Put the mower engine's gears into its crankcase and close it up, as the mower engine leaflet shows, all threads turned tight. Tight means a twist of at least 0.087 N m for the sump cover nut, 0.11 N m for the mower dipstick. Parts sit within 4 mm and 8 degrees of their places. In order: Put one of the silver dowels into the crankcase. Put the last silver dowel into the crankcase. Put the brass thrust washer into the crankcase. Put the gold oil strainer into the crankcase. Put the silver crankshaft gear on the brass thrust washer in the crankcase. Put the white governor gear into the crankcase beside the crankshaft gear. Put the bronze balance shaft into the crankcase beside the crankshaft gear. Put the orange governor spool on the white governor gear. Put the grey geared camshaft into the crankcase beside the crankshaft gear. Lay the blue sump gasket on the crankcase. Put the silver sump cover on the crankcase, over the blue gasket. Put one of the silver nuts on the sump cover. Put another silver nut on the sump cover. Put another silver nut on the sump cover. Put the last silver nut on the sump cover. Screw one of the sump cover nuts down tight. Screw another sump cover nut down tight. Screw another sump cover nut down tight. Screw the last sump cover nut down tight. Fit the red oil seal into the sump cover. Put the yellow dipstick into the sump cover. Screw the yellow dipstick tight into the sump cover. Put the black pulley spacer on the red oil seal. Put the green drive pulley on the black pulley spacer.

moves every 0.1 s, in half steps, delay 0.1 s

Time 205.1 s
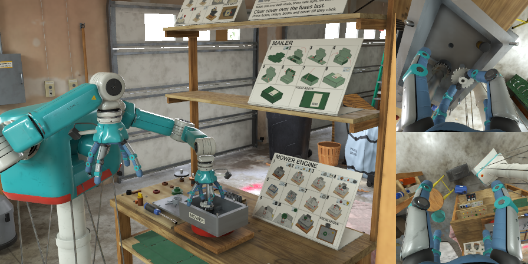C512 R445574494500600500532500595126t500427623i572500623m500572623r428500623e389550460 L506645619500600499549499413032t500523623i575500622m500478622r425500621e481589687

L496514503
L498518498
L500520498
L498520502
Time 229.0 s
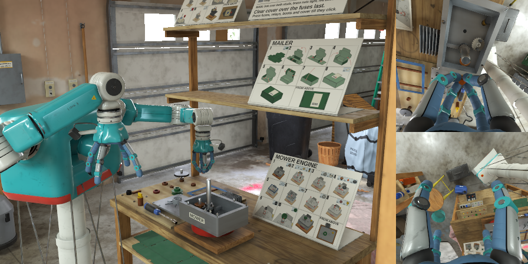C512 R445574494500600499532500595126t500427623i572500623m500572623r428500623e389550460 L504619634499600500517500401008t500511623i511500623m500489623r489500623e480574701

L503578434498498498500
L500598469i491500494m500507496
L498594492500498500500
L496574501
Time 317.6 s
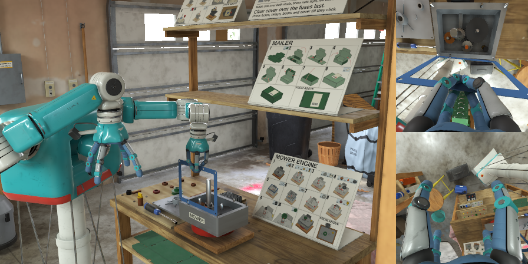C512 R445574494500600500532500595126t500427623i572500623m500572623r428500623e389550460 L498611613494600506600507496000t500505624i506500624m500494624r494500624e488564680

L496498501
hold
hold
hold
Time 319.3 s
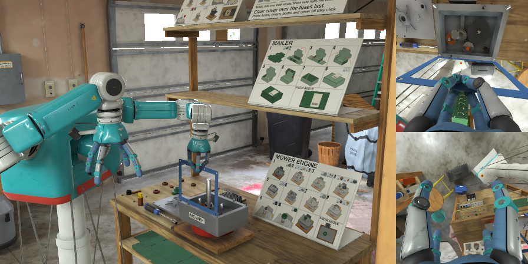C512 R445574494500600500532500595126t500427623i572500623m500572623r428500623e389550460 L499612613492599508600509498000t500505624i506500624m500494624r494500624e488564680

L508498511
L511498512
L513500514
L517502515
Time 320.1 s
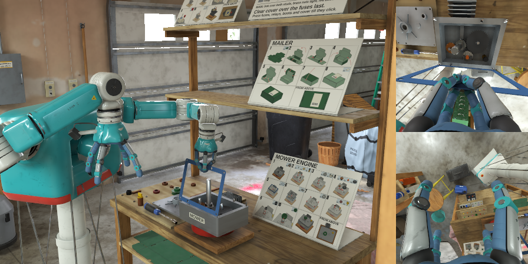C512 R445574494500600500532500595126t500427623i572500623m500572623r428500623e389550460 L506613620491599508600509497000t500505624i506500624m500494624r494500624e487564683

L523510522
L522512520500502500500
L522514520
L522516520500502500500
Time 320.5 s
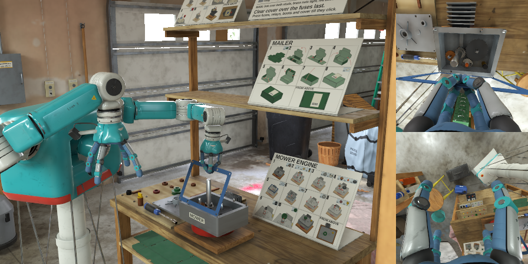C512 R445574494500600500532500595126t500427623i572500623m500572623r428500623e389550460 L511616624491599508600509496000t500506624i506500624m500494624r494500624e487565686

L521516520
L521518520500502498500
L520518518498502498500
L518518517498502498500
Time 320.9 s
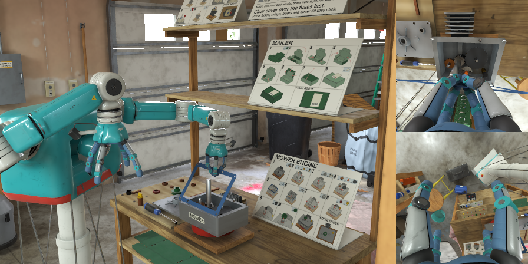C512 R445574494500600500532500595126t500427623i572500623m500572623r428500623e389550460 L516621629492599508599509495000t500506624i506500624m500494624r494500624e486567688

L516520517498500498500
L513522516497500496500
L513520514
L510516510
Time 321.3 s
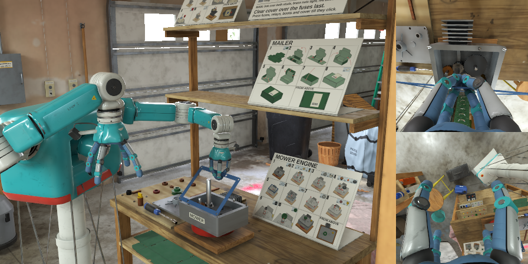C512 R445574494500600500532500595126t500427623i572500623m500572623r428500623e389550460 L520626632493600506600507494000t500506624i506500625m500494624r494500624e485569690

L508516509498500498500i485500491
L507514507
L506510507
L503506505
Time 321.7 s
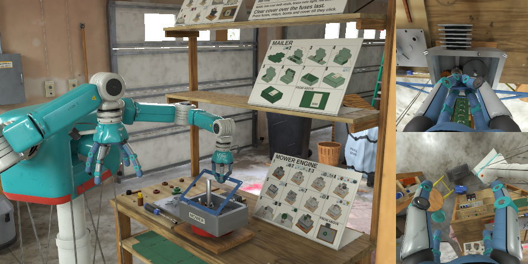C512 R445574494500600500532500595126t500427623i572500623m500572623r428500623e389550460 L522630634494600505600506494000t500506624i506500625m500494624r494500624e485571691

L501504504
L500504502
hold
L498498502
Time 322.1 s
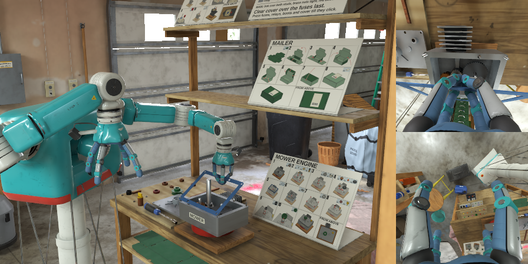C512 R445574494500600500532500595126t500427623i572500623m500572623r428500623e389550460 L523631635494600505600506494000t500506624i506500625m500494624r494500624e484572691

hold
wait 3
L498498502500500498500
L501498504498500498500
L501496504498500498500
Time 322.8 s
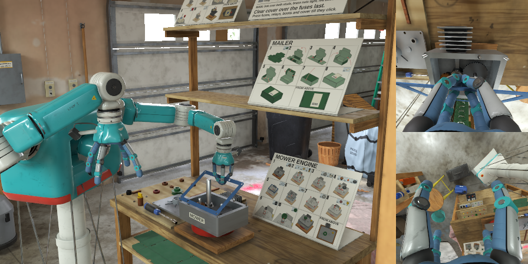C512 R445574494500600500532500595126t500427623i572500623m500572623r428500623e389550460 L523631635495600505600506494000t500506624i506500625m500494624r494500624e484572692

L501496506
L501498506500500498500
Lt500492495i488500493m500511494r511500494
L498496502t500494497i491500496m500508496r508500496
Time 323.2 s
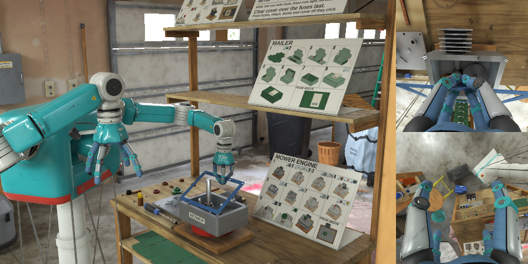C512 R445574494500600500532500595126t500427623i572500623m500572623r428500623e389550460 L523632636496600504600505494000t500506624i506500625m500494624r494500624e484572693

L498498502498500498500
L500500502
L502502502i491500495
L503506504
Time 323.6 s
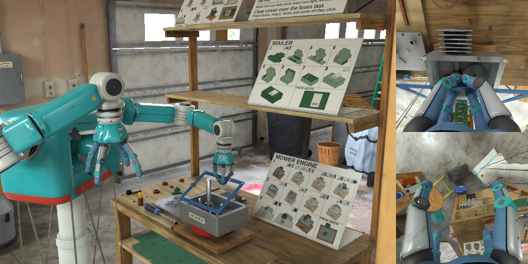C512 R445574494500600500532500595126t500427623i572500623m500572623r428500623e389550460 L524632636496600503600504494000t500507625i507500625m500493625r493500624e484572694

L503510505
L503514505498500498500
L503514505
L503512505
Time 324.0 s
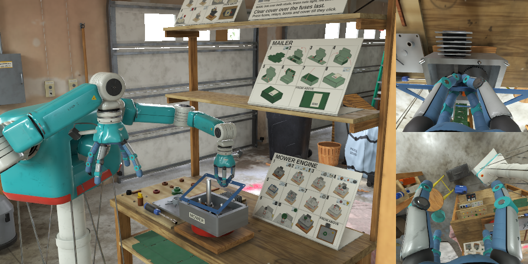C512 R445574494500600500532500595126t500427623i572500623m500572623r428500623e389550460 L525635637497600502600503494000t500507625i507500625m500493625r493500625e483573694

L503510504
L503510504500502498500
L501506504
L498502502
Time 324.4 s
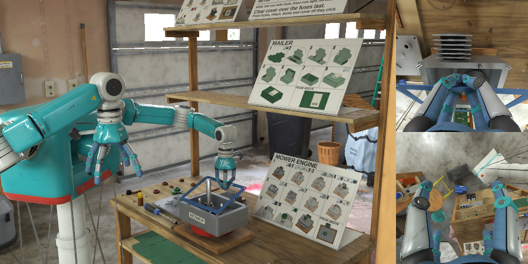C512 R445574494500600500532500595126t500427623i572500623m500572623r428500623e389550460 L526638638498600502600503493000t500507625i507500625m500493625r493500625e483575694

hold
Lt500493496
Li490500495
hold
Lm500509495
hold
L500498500
L500498500498500500500r509500495
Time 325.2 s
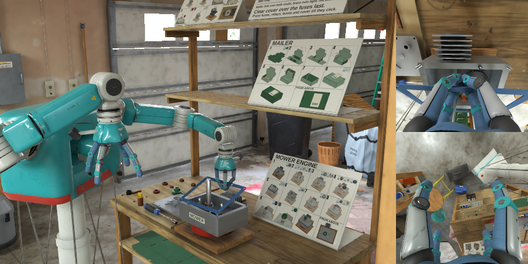C512 R445574494500600500532500595126t500427623i572500623m500572623r428500623e389550460 L526638638498600502600502493000t500506624i507500625m500493624r493500624e483575694

hold
L500498500
L500498498
hold
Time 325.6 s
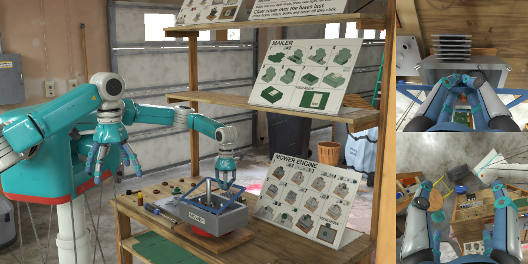C512 R445574494500600500532500595126t500427623i572500623m500572623r428500623e389550460 L526638638497600501600503493000t500506624i507500625m500493624r493500624e483575694

hold
L498498500
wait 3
L498498500502500500500
L498500500
L500504502
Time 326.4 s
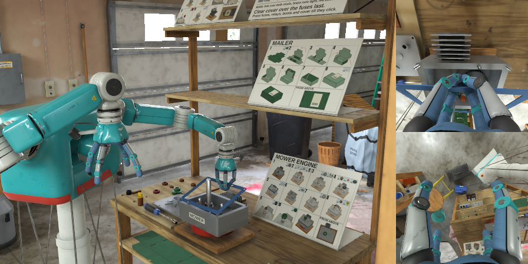C512 R445574494500600500532500595126t500427623i572500623m500572623r428500623e389550460 L526639638497600501600503493000t500506624i507500625m500493624r493500624e483575693

L500506502
L500506502
L500508502
L500510502
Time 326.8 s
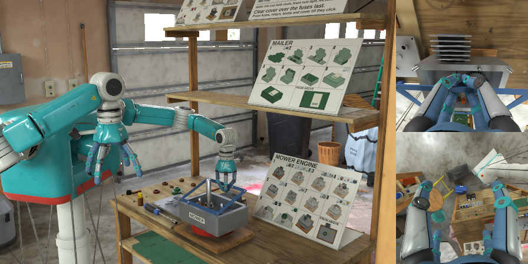C512 R445574494500600500532500595126t500427623i572500623m500572623r428500623e389550460 L526640638498600502600503493000t500506624i507500625m500493624r493500624e483576693

L500510502
L500510502
L500508502
L500506500
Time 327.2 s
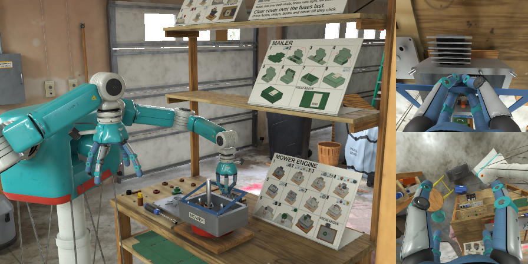C512 R445574494500600500532500595126t500427623i572500623m500572623r428500623e389550460 L527643638497600502600503493000t500506624i507500625m500493624r493500624e483577693

L498506500
L498504502
L498502502
hold
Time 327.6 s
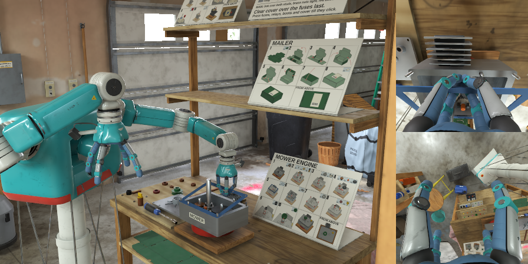C512 R445574494500600500532500595126t500427623i572500623m500572623r428500623e389550460 L527645638498600502600503493000t500506624i507500625m500493624r493500624e483578692

hold
hold
L500498502
L500500502m500510495
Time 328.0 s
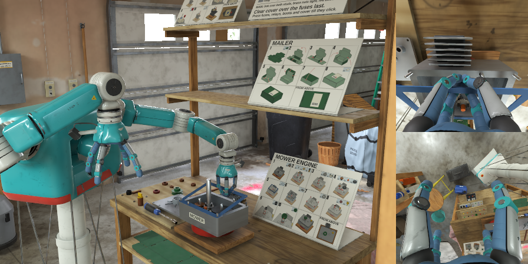C512 R445574494500600500532500595126t500427623i572500623m500572623r428500623e389550460 L527645638498600502600503493000t500506624i507500625m500493624r493500624e483578692

L498504502m500509496
L500506502
L500508502498500498500
L501508504
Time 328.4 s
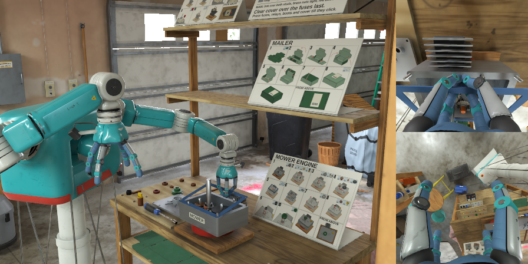C512 R445574494500600500532500595126t500427623i572500623m500572623r428500623e389550460 L527647639498600502600503493000t500506624i507500625m500493625r493500624e483579692

L501504504m500509495
L500500502
Lm500510495
Lt500492496i489500494m500511494r511500494
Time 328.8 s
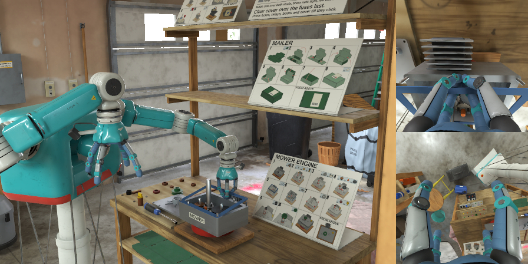C512 R445574494500600500532500595126t500427623i572500623m500572623r428500623e389550460 L527648639498600501600502493000t500506624i507500625m500493625r493500624e482580693

Lt500491495i487500493m500512493
Lt500490495m500513493r513500493
Li486500492m500513492
Lt500494496i491500494m500508494r509500494
Lt500502498i500500497m500499497r499500497
Lt500508499i507500499m500493499r493500499
L498498500i507500499m500492499r492500499
Lm500494500r494500500
hold
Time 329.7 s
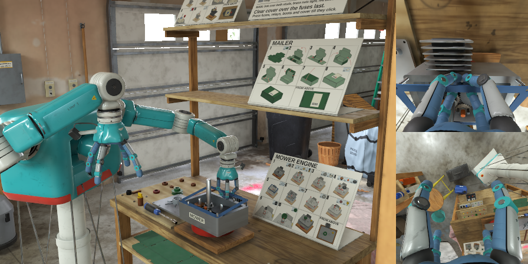C512 R446574494500600500532500595126t500427623i572500623m500572623r428500623e389550460 L528648639498600501600502493009t500512623i511500623m500489623r489500623e482580693

hold
hold
hold
hold
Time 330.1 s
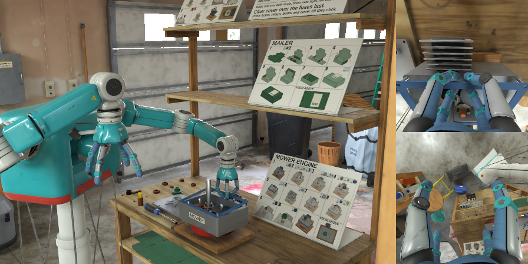C512 R445574494500600500532500595126t500427623i572500623m500572623r428500623e389550460 L528648639498600501600502493015t500514623i514500623m500486623r486500623e482580692

hold
Lt500505500i505500500m500496500r496500500
hold
hold
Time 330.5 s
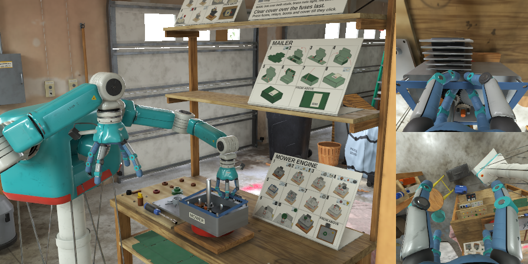C512 R445574494500600500532500595126t500427623i572500623m500572623r428500623e389550460 L527648639498600501600502493016t500515623i514500623m500485623r485500623e482580692

hold
hold
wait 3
Lt500507500i507500500m500493500r493500500
hold
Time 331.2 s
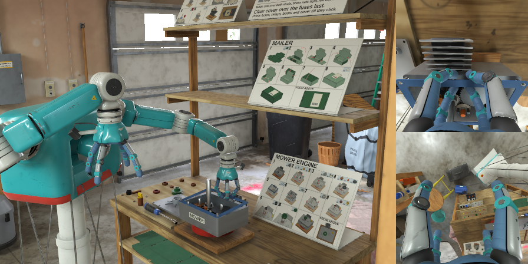C512 R445574494500600500532500595126t500427623i572500623m500572623r428500623e389550460 L527648639498600501600502493024t500519623i519500623m500482623r482500623e482580692

hold
hold
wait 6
Lt500508500i508500500m500491500r491500500
Lt500509500i510500500m500490500r490500500
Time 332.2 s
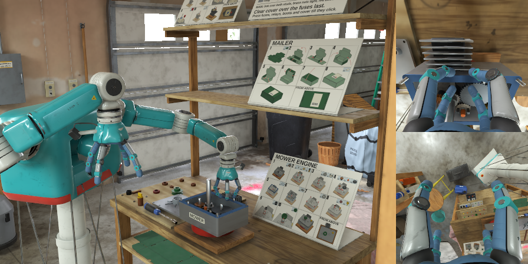C512 R445574494500600500532500595126t500427623i572500623m500572623r428500623e389550460 L527648639498600501600502493038t500526623i526500623m500475623r475500623e482580692

hold
Li505500500
hold
hold
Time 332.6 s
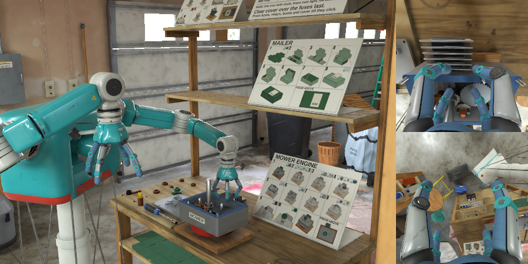C512 R445574494500600500532500595126t500427623i572500623m500572623r428500623e389550460 L527648639498600501600502493056t500535623i535500623m500465623r465500623e482580692

hold
L498496500
L498480500
L498452502
L495432513
L486424533
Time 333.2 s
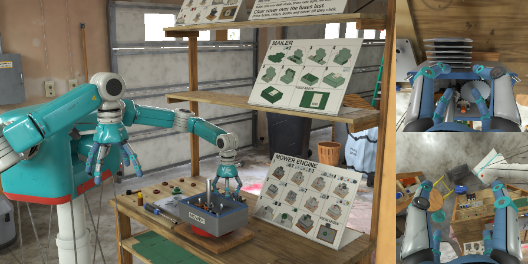C512 R446574494500600500532500595126t500427623i572500623m500572623r428500623e389550460 L528644639498600501600502493056t500535623i535500623m500465623r465500623e483577693

L467446558500502500500
L442492577
L426526587
L422536586
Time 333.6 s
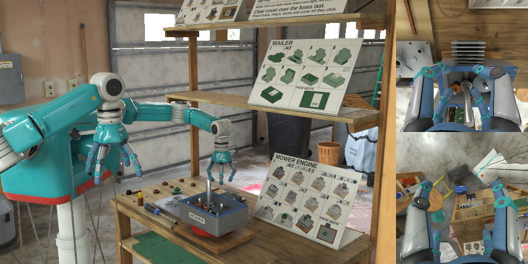C512 R446574494500600500532500595126t500427623i572500623m500572623r428500623e389550460 L520634650499600501600501492056t500535623i535500623m500465623r465500623e477571707

L419536582
L418536580
L418538580
L418538580500500500500
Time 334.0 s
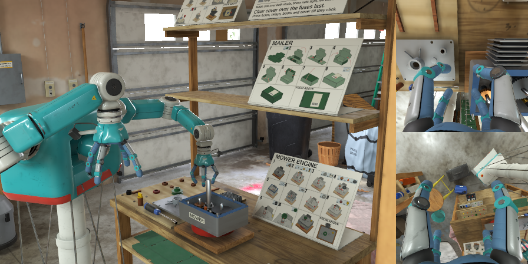C512 R445574494500600500532500595126t500427623i572500623m500572623r428500623e389550460 L503643668499600501600501492056t500535623i535500623m500465623r465500623e463568724

L417538580
L418538580
L424542575
L432552565
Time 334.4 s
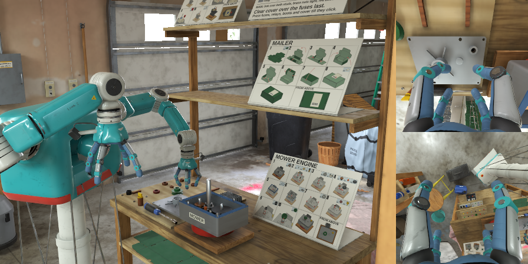C512 R445574494500600500532500595126t500427623i572500623m500572623r428500623e389550460 L484651686499600501600501493056t500535623i535500623m500465623r465500623e449560735

L450556547
L476552523
L491538508
L496516501
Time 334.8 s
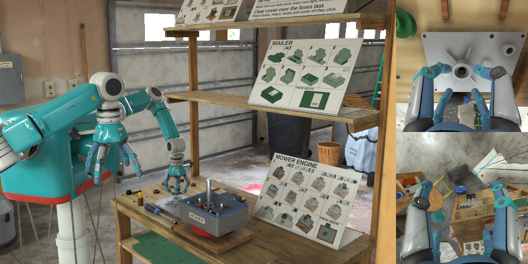C512 R445574494500600500532500595126t500427623i572500623m500572623r428500623e389550460 L473663696499600501600501492056t500535623i535500623m500465623r465500623e443559738

hold
hold
hold
hold
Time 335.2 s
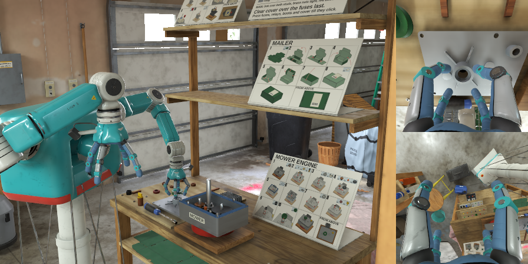C512 R445574494500600500532500595126t500427623i572500623m500572623r428500623e389550460 L473666696499600501600501492056t500535623i535500623m500465623r465500623e444561738

hold
L502498500
hold
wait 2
L500512500498500498500
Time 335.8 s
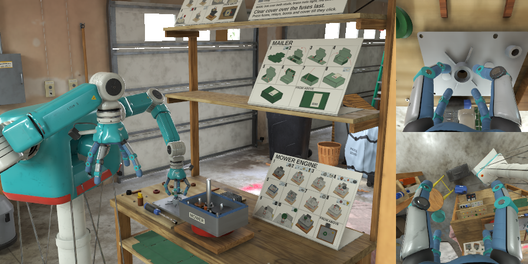C512 R445574494500600500532500595126t500427623i572500623m500572623r428500623e389550460 L473666696499600501600501492056t500535623i535500623m500465623r465500623e444561738

L498528498
L498532500
L498526500e511518494
L498514500500498500500e505510497
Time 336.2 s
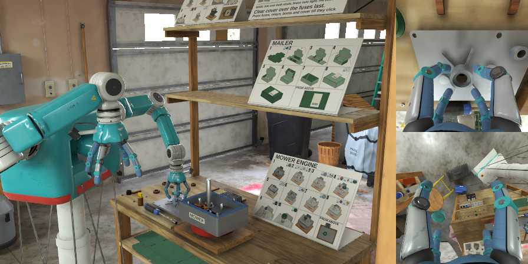C512 R445574494500600500532500595126t500427623i572500623m500572623r428500623e389550460 L473671696499600500600501492056t500535623i535500623m500465623r465500623e445565737

Le500506500
hold
hold
hold
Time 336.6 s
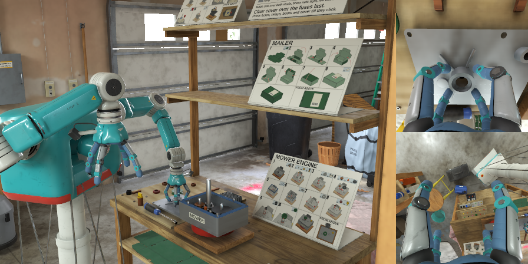C512 R445574494500600500532500595126t500427623i572500623m500572623r428500623e389550460 L473673696499600500600501493056t500535623i535500623m500465623r465500623e445567737

hold
Lt500494500i495500500m500505500r505500500
hold
Lt500494500i495500500
Lt500494500i495500500m500505500r504500500
Lt500494500i495500500m500504500r504500500
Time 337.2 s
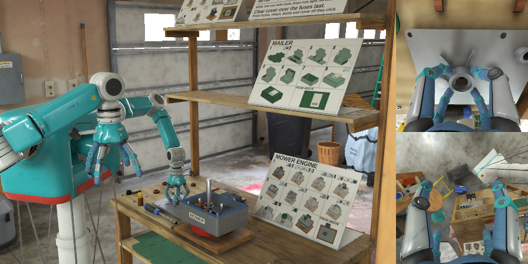C512 R445574494500600500532500595126t500427623i572500623m500572623r428500623e389550460 L473673696499600500600501493047t500529623i531500623m500469623r469500623e445567737

Lt500494500i495500500m500504500r504500500
Lt500500499i495500500m500505500r504500500
Li499500500m500499500r505500500
L498498500t500488495i486500494m500513495r513500495
Lt500477490i473500486m500526487r525500487
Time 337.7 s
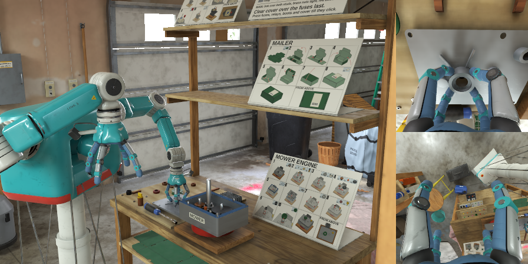C512 R445574494500600500532500595126t500427623i572500623m500572623r428500623e389550460 L473673696499600500600501493041t500527623i527500624m500472623r473500623e445567737

Lt500471485i463500477m500536479r534500479
Li465500479m500535480
L498484500
L498464500
L500458500
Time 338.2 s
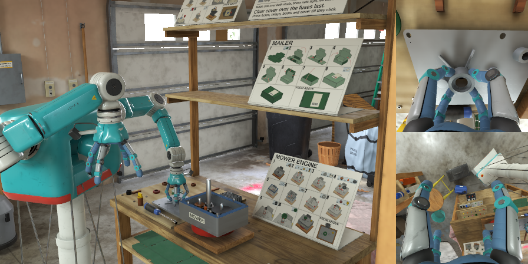C512 R446574494500600500532500595126t500427623i572500623m500572623r428500623e389550460 L473671696499600500600501493038t500525623i526500623m500473622r474500622e445566737

hold
L500482498
hold
L500490500
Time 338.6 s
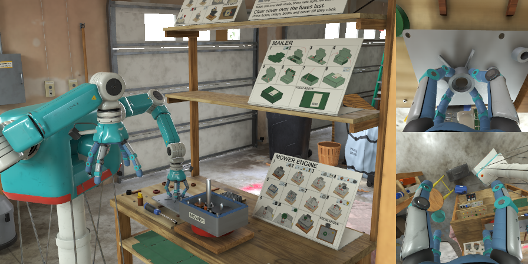C512 R446574494500600500532500595126t500427623i572500623m500572623r428500623e389550460 L473667696499600500600501493038t500525623i526500623m500473622r474500622e444562737

hold
L498492500498500498500
L498478500
L498450500
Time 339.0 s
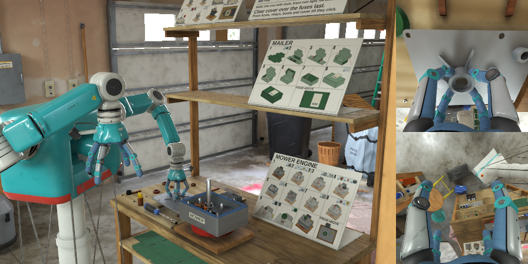C512 R446574494500600500532500595126t500427623i572500623m500572623r428500623e389550460 L473667696499600500600501493038t500525623i526500623m500473622r474500622e444562737

L500418498
L498394498
L498380500
L496376501
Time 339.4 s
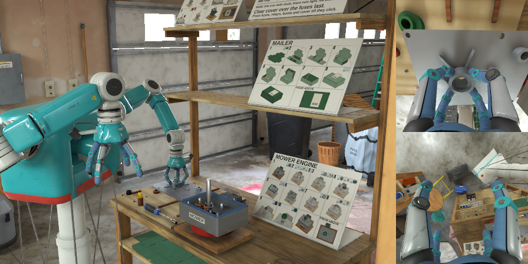C512 R446574494500600500532500595126t500427623i572500623m500572623r428500623e389550460 L473649696499600500600501493038t500525623i526500623m500473622r474500622e440550738

L498372500
L500374498
L509382486
L526392466
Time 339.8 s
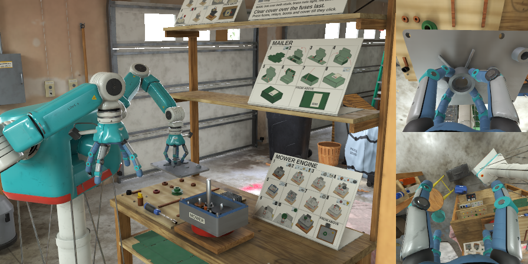C512 R445574494500600500532500595126t500427623i572500623m500572623r428500623e389550460 L474623695499600500600501493038t500525623i526500623m500473622r474500622e429531735

L548418443
L564454426
L574482411e614604491
L572494404500500498500e624606466
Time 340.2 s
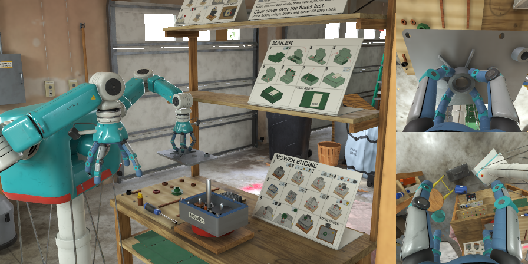C512 R445574494501600500532500595126t500427623i572500623m500572623r428500623e389550460 L485609682499600499600501493038t500525623i526500623m500473622r474500622e436537736

L565500399e617592445
L554502395e606572427
L545500391e594558419
L538500388e583546409
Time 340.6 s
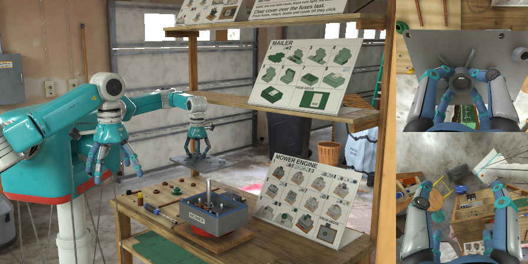C512 R446574494500600500532500595126t500427623i572500623m500572623r428500623e389550460 L500612660499600500600501493038t500525623i526500623m500473622r474500622e462557725

L532500389e569534410
L526502397e556528413
L520504416e540518426
L511514447
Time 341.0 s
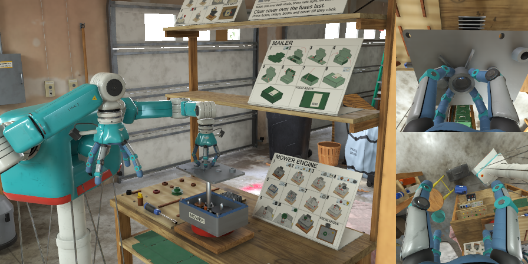C512 R446574494500600500532500595126t500427623i572500623m500572623r428500623e389550460 L508613636499600500600501493038t500525623i526500623m500473622r474500622e479566705

L501516475
L498504492
Lt500474486i466501480r533501480
L496492501498502498500
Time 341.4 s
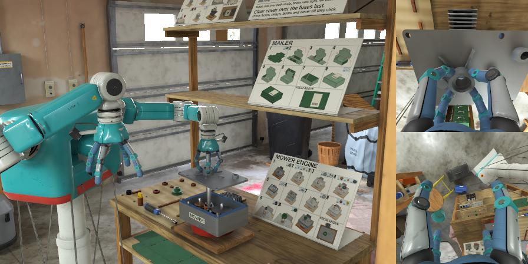C512 R446574494500600500532500595126t500427623i572500623m500572623r428500623e389550460 L509617631499600500600501493038t500525623i526500623m500473622r474500622e482569698

Li466501480r533501480
L496492503498500498500i466501480m500534481r533501480
Li466501480r534501480
L498498502497498496500i466501479r534501479
